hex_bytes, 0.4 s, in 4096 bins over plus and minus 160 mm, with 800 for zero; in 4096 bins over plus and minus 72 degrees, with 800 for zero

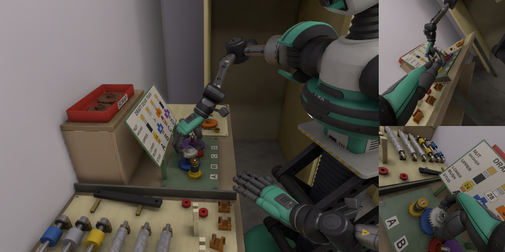R -18 473 704, -1 100 -1, -92 -1 -40, 46, tips 15 13 124, 24 75 125, 6 74 125, -10 42 56, -22 42 51. L 178 497 445, -23 88 41, 46 47 -75, 30, tips 55 -104 74, 27 -144 97, 4 -153 102, -17 -145 98, -40 -122 85. Base. Camera 547, -2 47 88, 100 3 0

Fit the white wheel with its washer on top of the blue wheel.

7E3815845800800800AC6800800800800800800800800800800800800800800800800800800800800800B01800800800800800800800800800800800800800800800800800800
